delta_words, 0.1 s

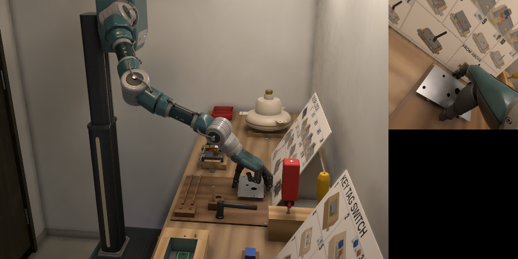R 176 676 1289, 1 100 0, 99 -1 -14, 96, tips 15 -9 124, 23 102 125, 7 102 126, -10 41 66, -21 39 60. Base. Camera 693, -1 35 94, 100 2 0

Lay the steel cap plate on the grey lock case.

R left 1 up 1 tipaway 0t500500500i500500500m500500500r500500500l500500500 B500500500
